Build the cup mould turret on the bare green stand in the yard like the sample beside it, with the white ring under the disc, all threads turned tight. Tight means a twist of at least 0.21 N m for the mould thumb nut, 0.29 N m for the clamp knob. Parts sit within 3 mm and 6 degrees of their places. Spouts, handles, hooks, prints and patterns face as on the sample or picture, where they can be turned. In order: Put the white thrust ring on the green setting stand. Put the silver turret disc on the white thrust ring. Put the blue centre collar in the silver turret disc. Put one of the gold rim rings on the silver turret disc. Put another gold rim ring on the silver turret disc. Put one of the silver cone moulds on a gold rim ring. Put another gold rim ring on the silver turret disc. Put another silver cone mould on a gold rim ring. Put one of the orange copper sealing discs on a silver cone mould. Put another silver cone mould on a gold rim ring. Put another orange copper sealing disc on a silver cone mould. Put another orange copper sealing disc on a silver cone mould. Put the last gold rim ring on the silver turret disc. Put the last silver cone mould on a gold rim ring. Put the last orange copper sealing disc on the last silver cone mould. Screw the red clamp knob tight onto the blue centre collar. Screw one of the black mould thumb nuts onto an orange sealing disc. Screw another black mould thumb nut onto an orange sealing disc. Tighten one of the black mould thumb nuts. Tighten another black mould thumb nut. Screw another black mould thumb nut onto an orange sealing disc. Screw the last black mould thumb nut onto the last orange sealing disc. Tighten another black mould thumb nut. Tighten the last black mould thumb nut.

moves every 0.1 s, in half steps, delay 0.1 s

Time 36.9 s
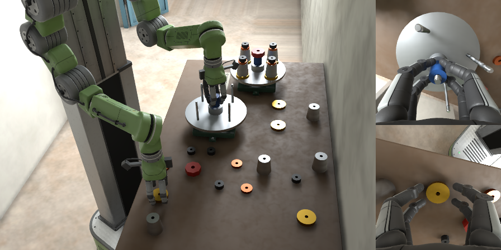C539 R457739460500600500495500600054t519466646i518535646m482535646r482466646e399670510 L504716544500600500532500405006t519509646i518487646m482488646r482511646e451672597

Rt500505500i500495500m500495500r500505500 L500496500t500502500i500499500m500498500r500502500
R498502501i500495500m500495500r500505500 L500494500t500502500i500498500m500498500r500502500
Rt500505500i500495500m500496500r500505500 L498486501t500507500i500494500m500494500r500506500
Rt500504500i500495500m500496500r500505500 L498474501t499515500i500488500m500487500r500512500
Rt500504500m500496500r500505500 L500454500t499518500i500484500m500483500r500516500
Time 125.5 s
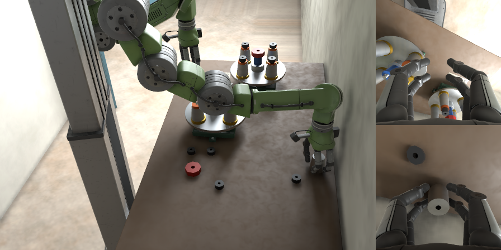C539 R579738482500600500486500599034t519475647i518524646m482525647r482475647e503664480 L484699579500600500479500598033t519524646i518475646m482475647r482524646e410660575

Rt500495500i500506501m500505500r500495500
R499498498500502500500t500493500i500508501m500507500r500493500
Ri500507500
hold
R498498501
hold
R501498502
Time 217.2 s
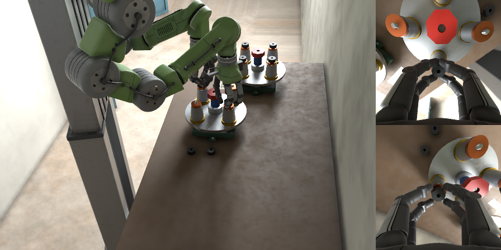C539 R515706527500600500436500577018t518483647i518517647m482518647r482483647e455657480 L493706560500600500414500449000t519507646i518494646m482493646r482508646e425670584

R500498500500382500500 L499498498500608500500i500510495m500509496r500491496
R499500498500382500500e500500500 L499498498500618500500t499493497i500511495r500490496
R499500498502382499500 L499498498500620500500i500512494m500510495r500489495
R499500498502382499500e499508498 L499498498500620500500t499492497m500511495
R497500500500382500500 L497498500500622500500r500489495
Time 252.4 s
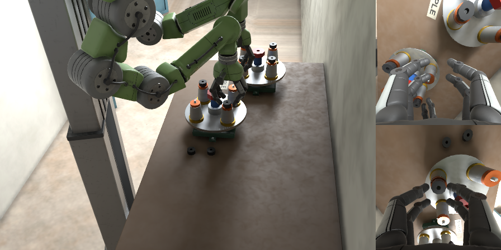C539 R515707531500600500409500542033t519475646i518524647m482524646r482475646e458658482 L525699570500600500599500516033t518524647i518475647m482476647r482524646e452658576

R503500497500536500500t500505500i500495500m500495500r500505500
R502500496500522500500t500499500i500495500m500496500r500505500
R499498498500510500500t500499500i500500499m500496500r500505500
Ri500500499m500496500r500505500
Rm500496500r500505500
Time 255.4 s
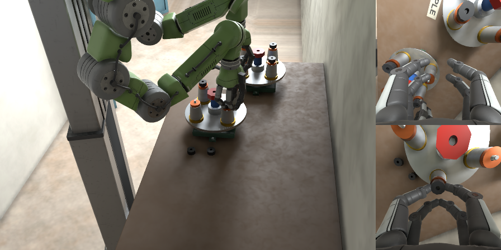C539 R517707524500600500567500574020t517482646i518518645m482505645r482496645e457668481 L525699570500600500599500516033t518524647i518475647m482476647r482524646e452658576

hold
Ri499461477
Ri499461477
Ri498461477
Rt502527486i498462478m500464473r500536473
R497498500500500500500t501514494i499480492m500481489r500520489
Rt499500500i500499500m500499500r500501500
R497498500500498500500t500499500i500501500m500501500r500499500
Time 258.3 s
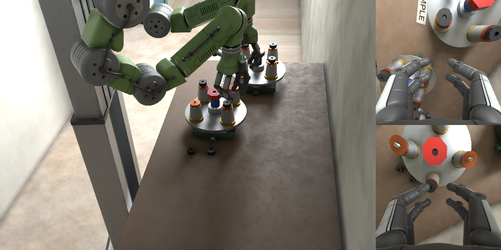C539 R519699532500600500577500564033t518476647i518525646m482524647r482476647e454662498 L533699576500600500600500502033t518524647i518475647m482476647r482524646e462658592

hold
hold
R494498487
L498500504
hold
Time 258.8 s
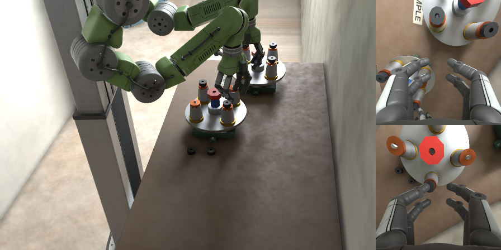C539 R519699528500600501578499563033t518476647i518525646m482524647r482476647e454662498 L534699572500600501600500500033t518524647i518475647m482476647r482524646e462658592

hold
hold
hold
hold
R496498493 Lt500499500i500501500
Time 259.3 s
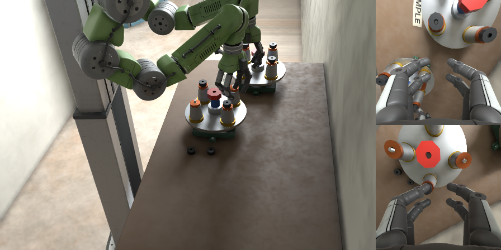C539 R519699532500600500578500563033t518476647i518525646m482524647r482476647e454662498 L535699575500600500600500501033t518524647i518475647m482476647r482524646e463658592

R501488492 Lm500501500r500499500
R504480486 L497498500t500495499i500507499m500506499r500494499
R513478467e496474495 L493490495t500498500i500502500m500502500r500498500e500502500
R522484446 L488484484500502500500t500498500i500503500m500502500r500498500
R534492417 L477484459t500495499i500507498m500506498r500494498
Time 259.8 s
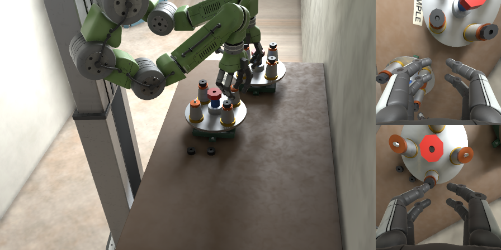C539 R521695526500600500578500563033t518476647i518525646m482524647r482476647e454658497 L534698574500600500600500501026t518521646i518479646m482479646r482521646e463658592

R541500395 L463492434500504500500t500499500i500502500m500501500r500499500
R547504381 L451498408500508500500t500496499i500506499m500506499r500494499
R549504377 L439506388500510500500t500502501i500497501m500498501r500502501
R545504378 L434508380500508500500
R536502380 L433510378500508500500r500503501
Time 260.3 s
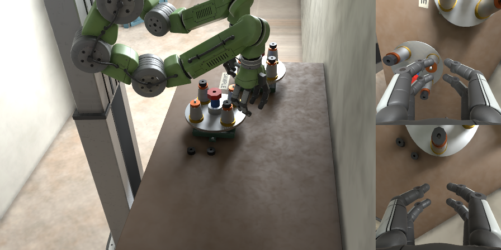C539 R533696498499600501578500563033t518476647i518525646m482524647r482476647e461656495 L523697553501600501600499495020t518519646i518483646m482482646r482518646e461660590

R515502380 L431510377498508501500
R492504376 L430510375498510501500
R471504373 L431512377497510500500
R457504373 L433516381496508501500
R446504375 L441524397497506503500
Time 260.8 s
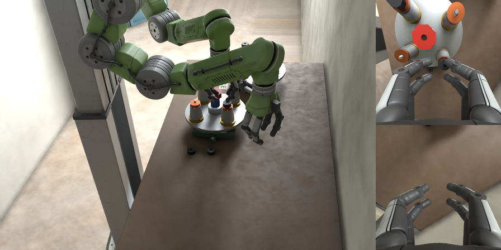C539 R533697467500600501578499563033t518476647i518525646m482524647r482476647e463656490 L506701521501600502599499487024t518520647i518480646m482480646r482520646e465663579

R438504378 L453532416498506501500
R432504384 L469548447
R428502388e488478481 L483564472
R429502392 L495588491
R431502401 L498604501497502500500
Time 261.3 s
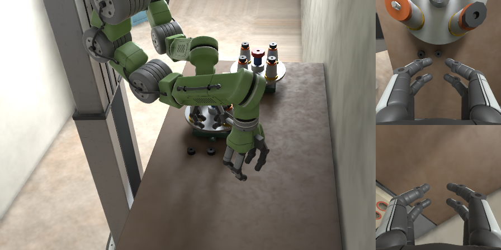C539 R517699436500600501578499563033t518476647i518525646m482524647r482476647e460652485 L498713505500600502599500484024t518520647i518480646m482480646r482520646e466670572

R443502417 L500602503
R456500435 L500584503497500500500
R470500457 L500556503
R482500476 L500534503
R492498491 L500514503
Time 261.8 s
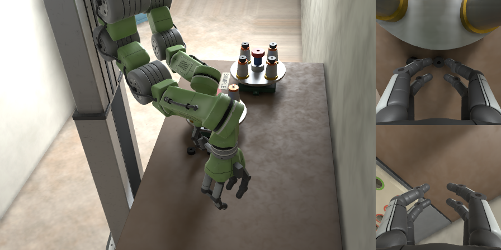C539 R506700418500600501578499563033t518476647i518525646m482524647r482476647e461652479 L498734505500600501599500483024t518520647i518480646m482480646r482520646e465675575

hold
hold
R497498503
hold
hold
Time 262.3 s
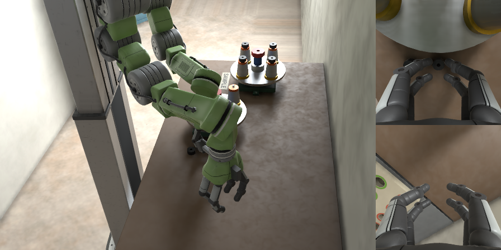C539 R505699417500600500578500563033t518476647i518525646m482524647r482476647e461652479 L498735505500600501599500483024t518520647i518480646m482480646r482520646e465675575

hold
R498498504 L498498504
hold
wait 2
L500510506e500516503
L501520510
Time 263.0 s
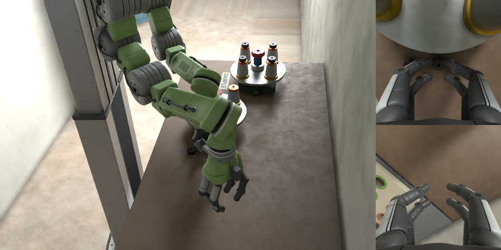C539 R505699418500600500578500563033t518476647i518525646m482524647r482476647e461652479 L498735506500600500599500483024t518520647i518480646m482480646r482520646e465676575

L499524508
L498516504
L497512503
hold
L498500501
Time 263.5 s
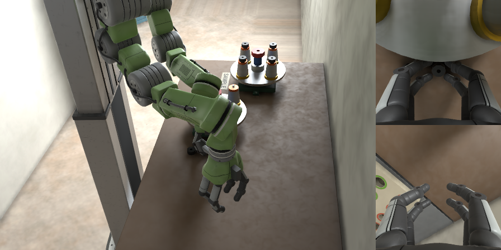C539 R505699418500600500578500563033t518476647i518525646m482524647r482476647e461653479 L498740507500600501599500483024t518520647i518480646m482480646r482520646e465678576

hold
Rt500503500i500498500m500497500r500503500 Lt500497500i500502500m500502500r500498500
Rt500502499m500497499 Lt500494500i500505500m500504500r500496500
Rt500506498i500492498m500492498r500508498 L500500503498498501500
Rt500502500i500497500m500497500r500503500 Lt500494500i500505500m500504500r500495500
Rt500502500i500497499m500497499r500503499 L497500503500500500500t500494500i500505500m500504500r500495500
Rt500499501i500501501m500501501r500499501 L497500503t500494500i500505500m500504500
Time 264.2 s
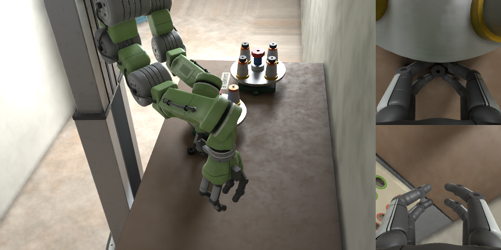C539 R505699418500600500578500563023t518480646i518519646m482519646r482481646e461653479 L498740507500600500599500484012t518513647i518485647m482484646r482515646e465678576

Rt500501500i500498500m500498500r500503500 Lt500494500i500505500m500504500r500495500
Rt500505499i500493498m500493498r500508498 Lt500494500i500505500m500504500r500495500
Rt500500501i500500501m500501501r500499501 Li500505500m500504500r500495500
Rm500503501 Lt500499500i500506500m500499500r500500499
Rt500497501 Lt500497498i500503498m500504498r500496498
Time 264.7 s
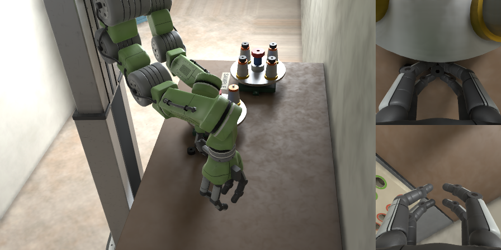C539 R505699418500600500578500563019t518482646i518517646m482516646r482484646e461653479 L498740507500600500599500484000t518506647i518491647m482488647r482511647e465678576

Rr500497500 Lt500494497i500507496m500509496r500491496
R501498504i500501500 L498498501t500490495i500512493m500514494r500486494
R506498513499494498500 L498486501i500513494
R512496526499486498500 L498470501t500491496
R525494547500476500500 L498446501
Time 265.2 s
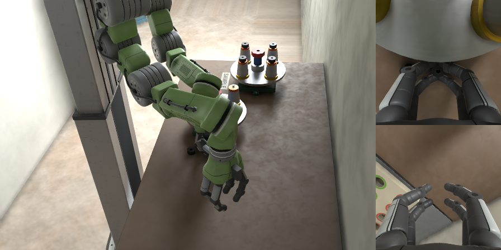C539 R506700419500600500576500565024t518480647i518520647m482520646r482480646e461653480 L498738507500600500599500484000t519505646i518493646m482495644r482504644e465678576

R539494569500466500500 L498424501
R554496591500452500500 L500404503
R564496606500442500500e499508530 L501400504500496500500e505484490
R569498615500438500500 L505416514500476500500
R570500619502438499500 L510436526501452502500
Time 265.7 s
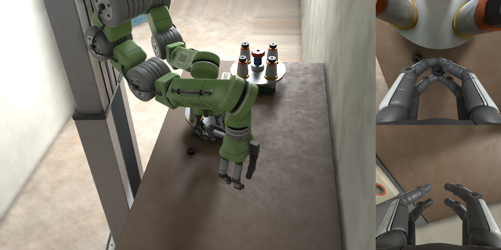C539 R519699440500600499546501589024t518480647i518520647m482520646r482480646e460654487 L498717507500600499599499486000t520504646i518493646m482496643r482504644e465674575

R567502622502438499500 L517446544501424502500
R560506626502436499500 L522448555500404500500
R548508631502436499500 L526450563500390500500
R538510631502438499500 L526450565503384500500
R524514628502440499500 L526462565503384500500
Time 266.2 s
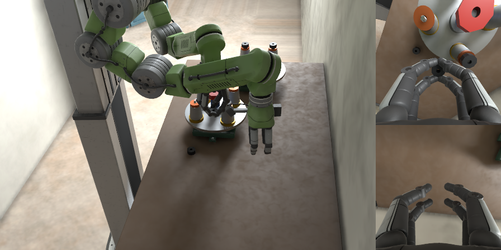C539 R534700471500600499492501600024t518480647i518520647m482520646r482480646e462654492 L504704519500600499581501559000t520504646i518493646m482496643r482504644e465668581

R511516621502444499500 L527474564503388500500
R483518608503448500500 L527486564500386500500
R457520588503452500500e453502510 L527490564500382500500
R428524563502452499500 L526492565502380499500
R405526546502450499500 L526490565503380500500
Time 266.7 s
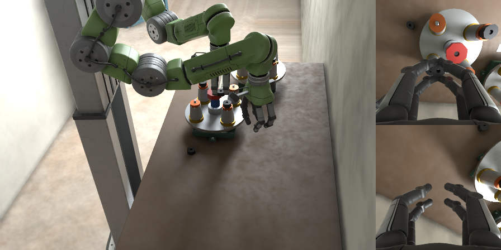C539 R531705498500600499447501585024t518480647i518520647m482520646r482480646e453656495 L511698536500600499492501600000t520504646i518493646m482496643r482504644e461664589

R385536532501446502500e390520490 L526490565502382499500
R375542525501442502500e386534483 L526490565502382499500e480462523
R372552522501442502500e381538474 L526492563502386499500e477452520
R378556522500444500500 L526492557500394500500
R387568520500448500500e435500475 L520506547500414500500e490502506
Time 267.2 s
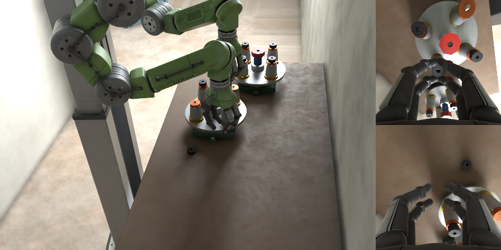C539 R502715505501600500413501550024t518480647i518520647m482520646r482480646e423662489 L518696552500600500411500545000t520504646i518492646m482496643r482504644e457657593

R401570515501454502500 L515518535502434499500
R424570511501466502500 L509526522502460499500
R448560508502478499500 L506522510502480499500
R476544506500488500500 L503512503
R490530504 L501504502500498500500
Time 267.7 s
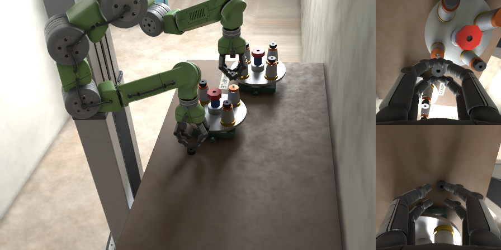C539 R482732508500600500402500520024t518480647i518520647m482520646r482480646e411660479 L520700559500600500400500504000t520504646i518492646m482496643r482504644e456660594

R498514501
L498500501
hold
R498500501
hold
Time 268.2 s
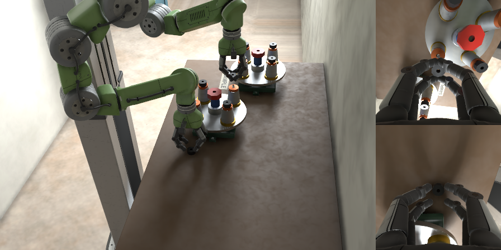C539 R481735509500600500402500519024t518480647i518520647m482520646r482480646e411661479 L520701559500600500400500503000t520504646i518492646m482496643r482504644e456661594

hold
hold
Re493554501 L500502500
R502500499
hold
hold
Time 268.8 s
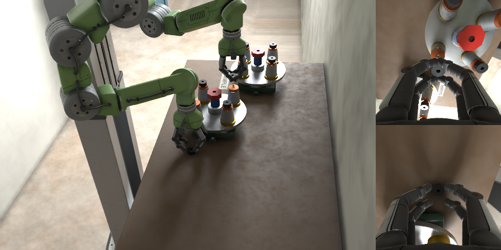C539 R481735508500600500402500519024t518480647i518520647m482520646r482480646e411661479 L521701559500600500400500503000t520504646i518492646m482496643r482504644e456661594

hold
R500514500t500506500i500495500m500495500r500505500 L500506482500482500500
R500528500e498518504 L501512465500464500500e509508495
R502526499t500506500i500495500 L499512469500458500500
R500516497t500506500i500494500m500495500r500505500 L499510487500462500500
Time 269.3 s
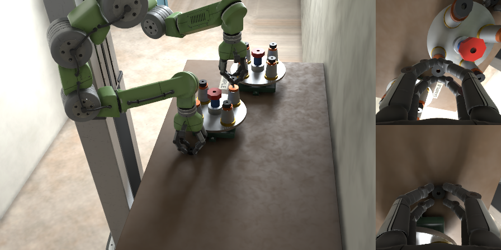C539 R481739508500600500402500519014t518486647i518516647m482516646r482484646e411664480 L520703554500600500401500484000t520504646i518492646m482496643r482504644e458662593

Rt500505500i500494500m500495500r500505500 L500508497500466500500
Rt500505500i500494500m500495500r500505500 L500512503500472500500
Rt500506500i500494500m500495500r500505500 L498512501499480498500
Rt500501500i500494500m500499500r500505500 L498510501499492498500
Ri500499499r500502500e500498500 L500506500500522500500e500510500
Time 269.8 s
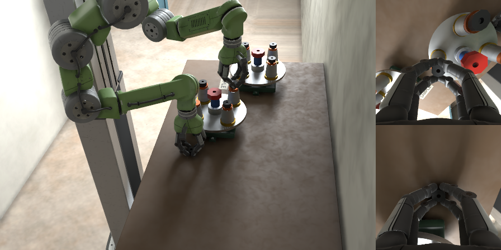C539 R481739508500600500402500519002t518492648i518510648m482511647r482489647e411664480 L520706554500600500407500464000t520504646i518492646m482495644r482504644e458665593

Rt500505498i500493497m500494498r500505498 L500502500500554500500r500493497
Rt500509496i500490495m500488495r500509496 L500500500500586500500
R500498500t500511495i500486494m500485493r500513494 L501500502500608500500r500492497
R500488500i500487494r500513494 L501500502501620502500
R500472500t500506498i500492497m500494498r500507497 L500500500500622500500
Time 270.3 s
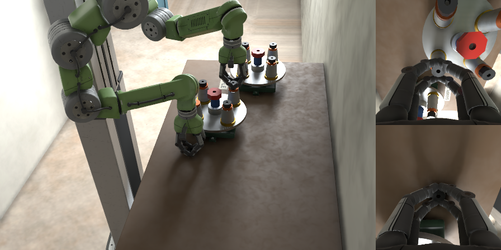C539 R481739508500600500402500519000t519494646i518506646m482506645r482493645e411663480 L521706554500600500407500537000t520502645i518494646m482496643r482504644e458663593

R501448502r500505498e497492500 L500500500500622500500e495474504
R500428503500496500500 L500500500500622500500
R501418510500486500500t499507497i500491496r500506498 L500502500502622499500
R503416521500468500500t499508496i500489495m500493497r500508497 L500500500500622500500
R510412542500438500500t499509496i500487494m500489495r500511495 L500500500500622500500
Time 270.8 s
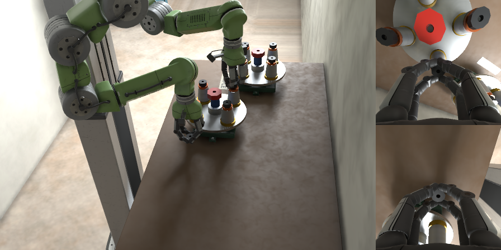C539 R482721510501600500400501509000t519495646i518507646m482507646r482493646e411659478 L521706554500600500489500599000t520502645i518493646m482496643r482504644e457657593

R515410559498410501500e533500489 L502502499500622500500e500498500
R515412572498394501500e584528501 L502502499500624500500
R515418575498392501500i500486494m500489495e587518514 L500500500500624500500e500506500
R515434569501404502500r500511495 L500500500500622500500
R512454553500418503500e532482515 L500502500500622500500e500502500
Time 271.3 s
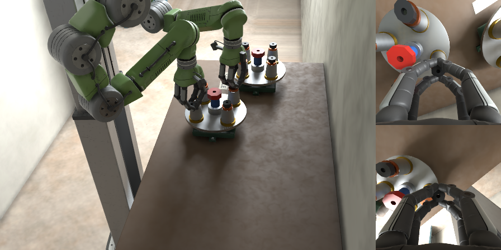C539 R485700526501600500428501431000t519495646i518506646m482506645r482494646e430660478 L521706554500600500582500557000t520502645i518493646m482496643r482504644e457656593

R507488542498434501500 L500500500500622500500
R506512534500448500500e525496513 L500500500499622498500e500506500
R506524522500466500500 L500502500499622498500e500506500
R504522510503482500500 L500500500500622500500e500502500
R501512504t499508496i500489495m500491496r500509496 L500500500500622500500e500500500
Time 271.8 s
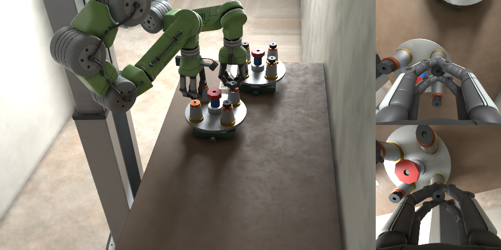C539 R487702534500600500461500408000t519495646i518506646m482506645r482494646e435660481 L521706553500600500589500455000t520502645i518493646m482496643r482504644e457656594

Rt499507497i500491496m500493497r500507497 L500500500500622500500e500500500
L498500501500622500500e498500501
L500502500500624500500e500502500
Ri500490496 L500502500500624500500
L498500501500622500500
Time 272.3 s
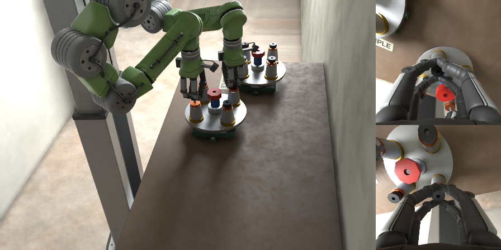C539 R487702534500600501461501408000t519495647i518507646m482506645r482493646e435660481 L520706553500600500502500400000t520502645i518493646m482496643r482503644e456656594

L500500500500614500500
L500502500498604501500
L501500502498574501500
L500500500500544500500
L500502500500520500500
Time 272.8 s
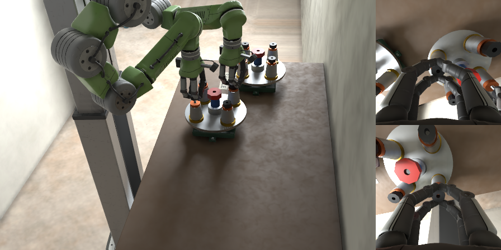C539 R487702534500600501461501408000t519495647i518507647m482506645r482493646e435660481 L520706554500600500433500426000t520502645i518493646m482496643r482504644e456652594

hold
hold
R500508500499462498500e500502500 L500502500500498500500
R500514500499428498500e499502498 L500502500500496500500t499499498i500507496m500502499r500497498
R500516500500426500500e499506498 L500502500500494500500t499508501i500497500m500494502r500506501e502512499
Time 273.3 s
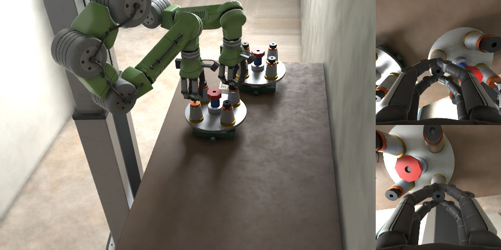C539 R487704534501600500484500401000t519495647i518507647m482506645r482493646e435661481 L520706554500600500431500428000t520502645i518493646m482496643r482504644e456652594

R500514500500452500500t499508496i500488495m500491496r500509496 L500502500500490500500t499514501i500490501m500488503r500513502
R500510500500498500500t499509496i500487494m500489495r500511495 L500500500500470500500t499514501i500489501m500487503r500513502
R500502500500542500500t499508496i500488495m500491496r500510496 L500500500500442500500t499512501i500489502m500488503r500513503
R500502500500582500500t499509496i500487494m500489495r500511495 L500498500500412500500t499504501i500495501m500495501r500505501
R500502500500606500500 L500498500500392500500t500500501i500499500m500499500r500501500
